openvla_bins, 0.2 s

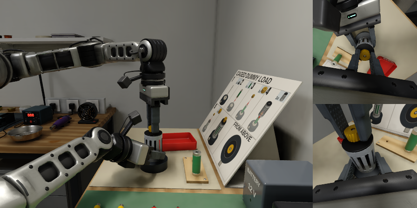R -9 142 615, 60 26 76, 76 14 -64, 51. L -9 64 598, 1 98 22, -33 -20 92, 26. Camera 319, -1 -98 -22

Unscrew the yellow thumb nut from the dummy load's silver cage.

128 128 128 128 128 128 95 128 128 128 127 38 107 1
